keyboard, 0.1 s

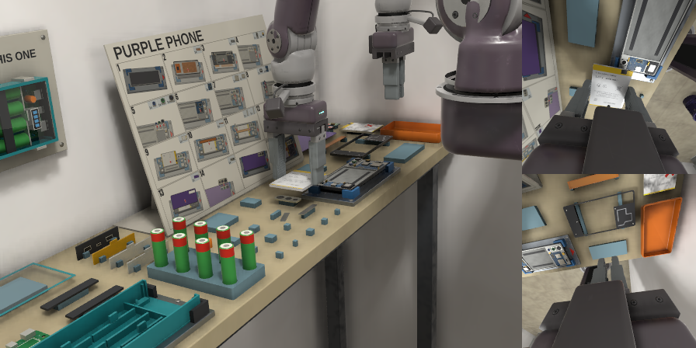R 247 267 1289, 0 100 0, 56 0 83, 12. L 37 342 1043, -1 100 0, 84 1 -55, 63. Base. Camera 394, -2 31 95, 100 7 0

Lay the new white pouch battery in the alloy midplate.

L> d19 f1 w12 x8
